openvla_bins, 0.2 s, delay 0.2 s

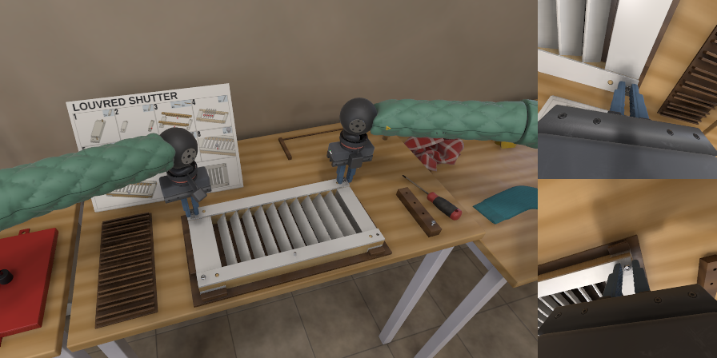R 215 -2 970, 0 72 70, 97 -15 16, 18. L -199 82 880, -1 72 70, -93 25 -27, 10. Base. Camera 736, 1 -72 -70

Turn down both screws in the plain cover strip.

128 128 128 127 69 70 43 128 128 128 128 189 187 0 128 128 128
